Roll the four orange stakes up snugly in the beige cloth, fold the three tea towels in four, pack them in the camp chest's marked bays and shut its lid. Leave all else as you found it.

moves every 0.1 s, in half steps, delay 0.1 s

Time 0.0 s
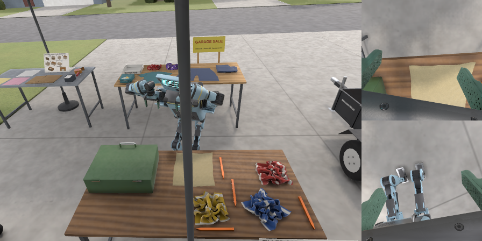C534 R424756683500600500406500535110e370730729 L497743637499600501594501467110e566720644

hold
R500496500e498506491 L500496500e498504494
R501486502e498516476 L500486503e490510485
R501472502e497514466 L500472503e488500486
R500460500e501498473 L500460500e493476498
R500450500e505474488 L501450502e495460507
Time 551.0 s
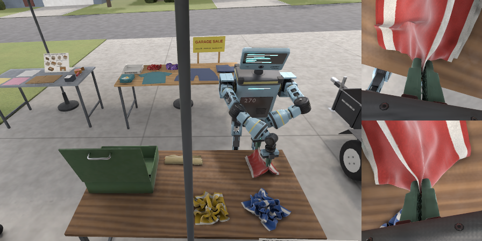C534 R641797528501599486600500505003e594717591 L637796576499600498400499491004e706707585

R500470500 L500470500
R500450500 L500450500
R501442502501500502500 L500440503
R500434500 L501434502e510456502
R500438500500502500500 L503438500e511458504
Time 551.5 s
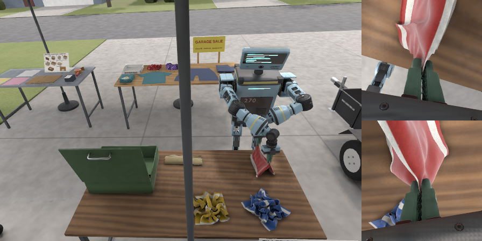C534 R641783528500599486600500505003e591709591 L638783576499600498400499491004e709699585

R497450500500508500500 L511450498502506499500e517468504
R494462500500516500500 L519462497502514499500
R494476500502522499500 L527476498500522500500
R493484498501524502500 L533484498501526502500
R493488498501526502500 L536488496500526500500
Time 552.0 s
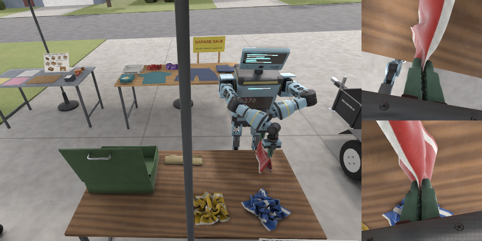C534 R640774528498599486600500490003e590703591 L643773575499600498400499506004e716693586

R494490500500526500500 L534490494500526500500
R492494499500526500500 L533494493502526499500
R493498501500526500500 L533498490502526499500
R493502501500526500500 L533500490500526500500
R493502501500526500500 L533500490500526500500
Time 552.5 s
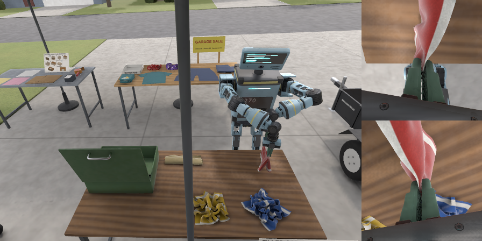C534 R638772528495599487595500468003e590702591 L652772573498600499404499528004e723693587

R494500502500526500500 L534500487500526500500
R494500502500526500500 L534500484500526500500
R494500502500526500500 L534500484502526499500
R495500504500526500500 L533500483502526499500
R497500503500526500500 L531500481500526500500
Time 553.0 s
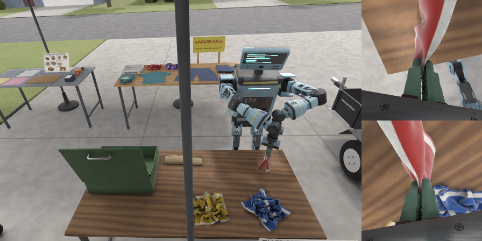C534 R636772529492599488583500444003e591701591 L662772569498600500415499552004e733694588

R497500503500526500500 L530500480500526500500
R498500504501526502500 L529500478500526500500
R498500504501526502500 L527500477500526500500
R498500504500526500500 L529500475500526500500
R498500504500526500500 L529502475500526500500
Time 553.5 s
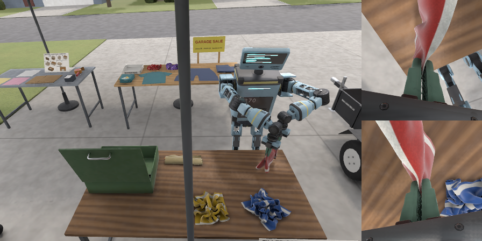C534 R636772530489599491567500426003e592701591 L669772563498600500430499572004e739695590

R498500504500526500500 L528500474500526500500
R500500506500526500500 L525500471500526500500
R501500504500526500500 L524500469499526498500
R501500504500526500500 L524500469499526498500
R502500506500526500500 L524500469500526500500
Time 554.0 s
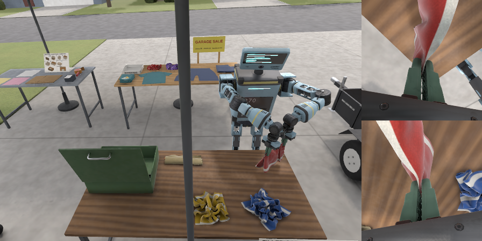C534 R636772531487599493549500413003e594701591 L676772556498600500448499585004e742697591

R505500506500526500500 L524500469500526500500
R507500505500526500500 L522500468502526499500
R505500503500526500500 L520500465502526499500e495500497
R505500503500526500500e515498503 L517500464500528500500
R507500505500526500500 L517500464500528500500
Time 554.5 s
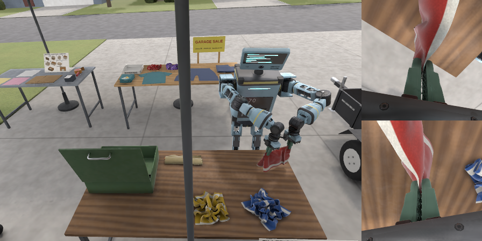C534 R637772532486599497526500403003e596702591 L682772546498600501470499595004e742698591

R510498502500526500500 L518498463500526500500
R511504504500526500500 L518502463500526500500
R510500502500526500500 L516500460500526500500
R510498502500524500500 L513498463500526500500
R508502503500520500500 L509500471500520500500
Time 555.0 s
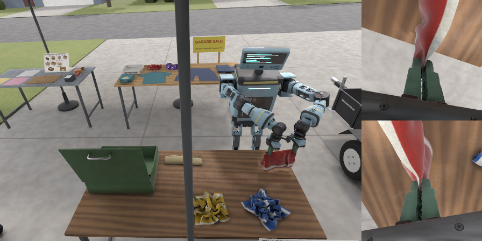C534 R640772533486599500500500400003e601703592 L686772535498600502497498600004e739701589

R507500502500516500500 L509500479499514498500
R504500502 L504500489499508498500
L502500496
hold
hold
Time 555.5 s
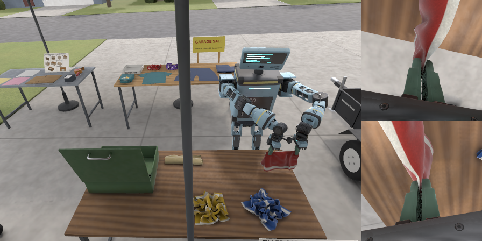C534 R641772533486599501493500400003e603703592 L687772532499600501503499600004e737701589

hold
hold
hold
hold
hold
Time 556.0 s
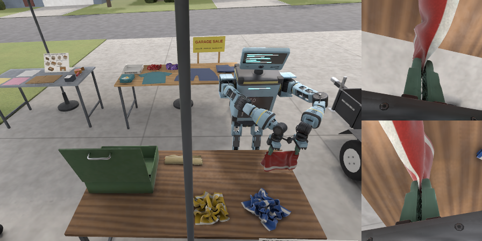C534 R641772533486599501493500400003e603703592 L687772532499600501503499600004e737701589

hold
hold
hold
Re496512498
Re493522498
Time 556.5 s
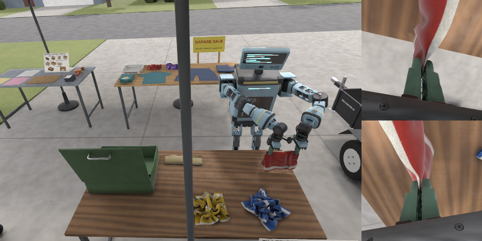C534 R641772533486599501493500400003e603703592 L687772532499600501503499600004e737701589

R502500499e493526498
Re495524497
Re493526498
Re496524501
R500498500e498524501
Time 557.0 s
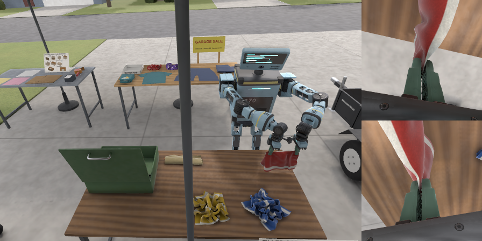C534 R641772533486599501493500400003e601711592 L688772532499600501503499600004e737701589

Re500524503
Re501526502
R500506500 L500506500
R501520502497500500500 L498520501498502501500
R500534500494502500500 L500536503496502501500
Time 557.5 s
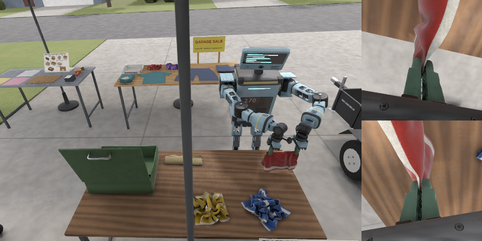C534 R641774533486599501493500400003e600717592 L687774532498600501504499600004e737702589

R500550503494502500500 L500550503493500501500
R500552513493500501500e479538503 L501550510491500502500
R501542523490500501500 L501542523491502502500
R501530538489500499500 L501530538490502501500
R500522552489500499500 L502522551490500501500
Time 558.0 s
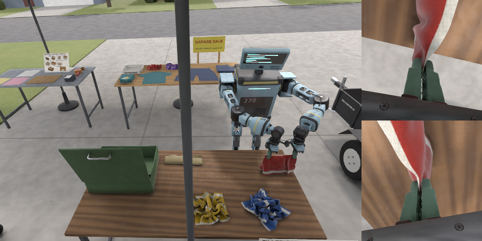C534 R641785537485599494492493401003e595724593 L687785536497600494504506600004e741706590

R501518557490500501500 L502518554489500502500
R503520556490500501500 L504520554487500500500
R504524554489500499500 L503522553487500500500
R502524554487500500500 L502524551489500502500e525498513
R502526551489500502500e477530510 L502526551490500501500
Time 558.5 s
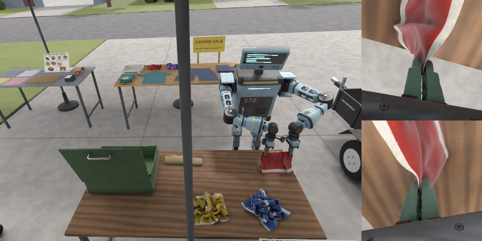C534 R642791551485597482493481402003e582729594 L688790551497598482504518598004e751706594

R502528548490500501500e483552517 L502528551489500499500
R502532548489500499500e488580532 L503534550487500500500
R502532546487502500500e492590543 L502534546489500502500
R502536546487502500500e498588547 L501536547490502501500
R502538546490500501500e499578548 L501538547489500499500
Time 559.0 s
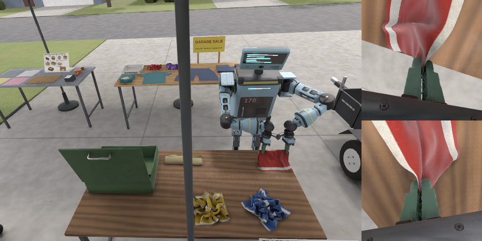C534 R643800566484594471492470405003e578750603 L689800565496596471504529596004e756711597

R501538544490500501500e501568547 L504538544489500499500
R502538543490500501500e501560547 L502540543490500501500
R502542543492500499500e501556547 L502542543493500501500
R501542541493500501500e501550547 L502542543493500501500
R502536536493500501500e501542541 L501538538493502501500
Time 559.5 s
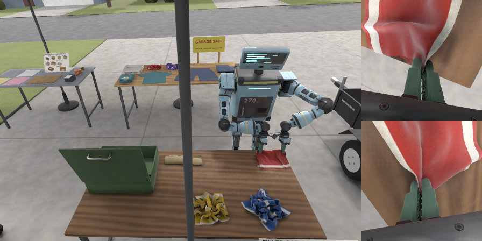C534 R643811578484592464493462408003e578766616 L689811577496593463503537593004e758720599

R502528527e500530531 L502530530494500500500
R502518517497500500500e500518518 L500516518497500500500
R499508508 L498506507
hold
hold
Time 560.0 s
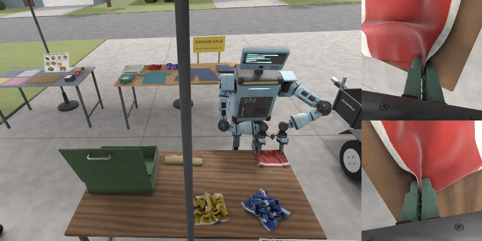C534 R643815582484591461493459409003e578771620 L690815581496592461504539592004e758725600

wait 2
R500500503503498500527 L501500502501500502526
R501500507506496500500 L501500504503500500500
R502500511508492503500 L502498511507500499500
R502498517511490504500 L500496518511500498500
R502498527517486504500 L501496526514498498500
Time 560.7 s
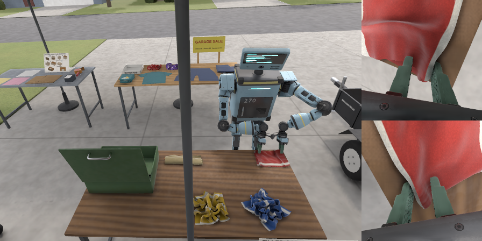C534 R643815584484592464496463407031e578771620 L690815583496593463504537593030e758724600

R500496534521482506500 L502498533517498498500
R502490533521480506500 L502492530517500498500
R502484524520478504500 L502484524516500500500
R502478514517476504500 L502476514514500501500
R498472507517474504500e497472471 L501472507513500500500
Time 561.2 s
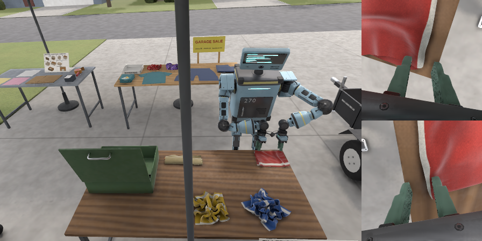C534 R644813592485597479516482403030e578769618 L690812590497598479503522598030e759720600

R498468504515472505500e495458460 L500468503511500498500
R497466497515472505500e495452457 L499468498511500498500
R495466491514472504500e490448458 L497464490510500499500
R493462482510470502500e486442456 L497460481506500500500
R490458477510470502500e485438458 L496458477506500500500
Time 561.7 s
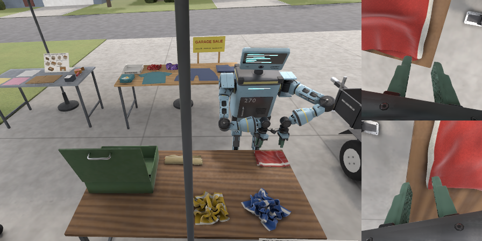C534 R643804591485598488541495409030e575755607 L690803590497599488504512599030e760712600

R489458475510470502500e486438462 L496458474506500500500
R491458474510470502500e487436466 L495458470504500499500
R489458472508470501500e487434469 L497458471504500499500
R489458472508470501500e488436474 L495458473506500500500
R489458475510470502500e492448481 L496458474506500500500
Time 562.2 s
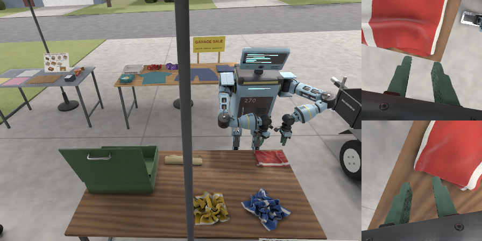C534 R640792584487599493565503424030e572738598 L689791582497600493504507600030e759705599

R491458474508470503500 L495456473504500499500
R491458474507470502500 L495458473504500499500
R489458475510470502500e494456487 L493458474504500499500
R488458474510470502500e495444485 L496458474504500499500
R489458472508470501500e497450490 L495458473506498500500
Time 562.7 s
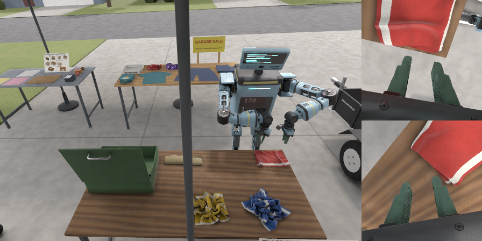C534 R638780577486599498584510447030e570726594 L687780575498600497504503600030e757699598

R491460474508472501500 L496458474506498500500
R492468478507476502500 L497466479
R494476484504482502500 L498476486503500500500
R496486493 L499488493
R499496498500498500500
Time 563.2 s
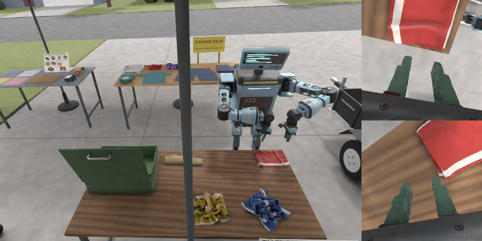C534 R636771571486599501593514467030e570720593 L686771570497600501503499600030e756696598

hold
R500500500
R500500500500498500490 L499500498499502498490
R495498497502484499500 L496500493499512498500
R488498495503470497500 L494500490500522500500
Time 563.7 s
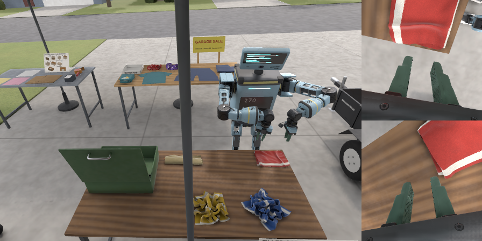C534 R635771571486599501595514472020e570719593 L686770569498600501507500600020e755696598

R485498492502464496500 L492500488500526500500e489496493
R485498492502462496500 L493498485499526498500e485494492
R485496492502462496500 L493498485499526498500e486496493
R486496493502462496500 L493498485500526500500
R486498493502462496500 L492498488500526500500
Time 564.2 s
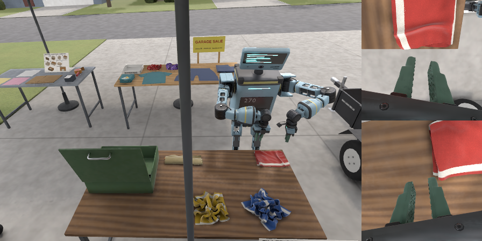C534 R631770569490599499599510503020e565718594 L684770566499600500529500596020e753695596

R486498493503464495500 L492498488499524498500
R486496493503464495500 L491498487499524498500
R485496495502462496500 L493498485500526500500
R486498493502462496500 L494500487502526499500
R486496493502462496500 L494498487499526498500
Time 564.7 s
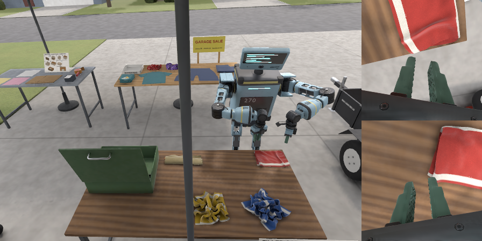C534 R627770567495600498591505541020e559718596 L682770562499600500553500585020e749696594

R486496493502464496500 L491498487499526498500
R486498493502464496500 L493498485500526500500
R488498492502462496500 L494500487500526500500
R491498492503462497500 L494498490499524498500
R491498492503462497500 L494498490499520498500
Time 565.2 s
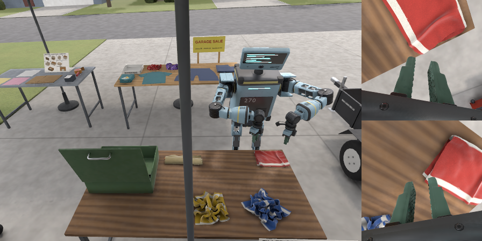C534 R624769565499600499571501570020e555717597 L680769558500600500572500570020e746696593

R491500492502462499500 L494498490500518500500
R492500491500464500500 L494500490500516500500
R495500488500462500500 L494500490500514500500
R495500488500462500500 L495500491500514500500
R497500490500462500500 L496500493500514500500
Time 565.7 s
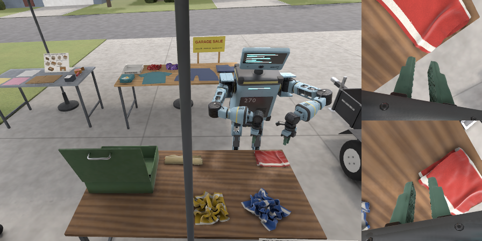C534 R622769563500600500542500591020e554716598 L679769556500600499582500558020e744697592

R498500489500462500500 L496500493500514500500
R498500489500464500500 L495500491500514500500
R498500489500464500500 L495500491500514500500
R495500488499462498500 L495500491500514500500
R495500488499462498500 L495500491500514500500
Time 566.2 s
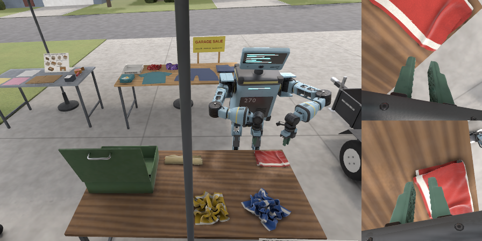C534 R621769560500600500508500600020e554716597 L677769553500600499589500546020e742698591

R495500488498462501500 L495500491500516500500
R498500489498462501500 L495500491500516500500
R498500489500462500500 L496500493500514500500
R497500487500462500500 L496500493500514500500
R497500487500462500500 L496500493500514500500
